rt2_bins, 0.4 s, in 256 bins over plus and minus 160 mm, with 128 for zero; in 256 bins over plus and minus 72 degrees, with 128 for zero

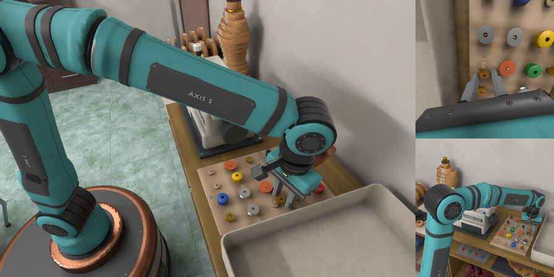R 588 -411 17, -4 4 -100, -8 100 4, 29. Camera 300 -634 530, 32 67 -67, 87 -49 -8

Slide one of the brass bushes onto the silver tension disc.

0 128 129 133 128 128 128 254
